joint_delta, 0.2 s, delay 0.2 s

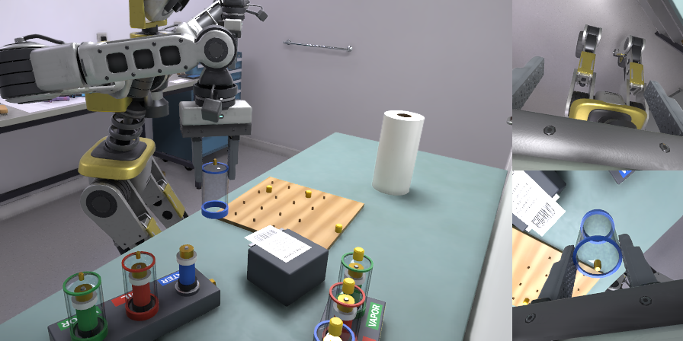R joints 68 111 -56 114 -78 99 -98, 256 -495 190, 0 0 -100, -97 -25 0, 46. L joints 125 40 -82 126 -49 97 -89, 254 115 287, 0 0 -100, 0 -100 0, 110. Torso joints 377. Base. Camera 311 -1145 476, 2 92 -39, 100 0 5

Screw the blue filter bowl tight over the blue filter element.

R545515471389473539063494 L498501498504497497501500 T503 B500500500
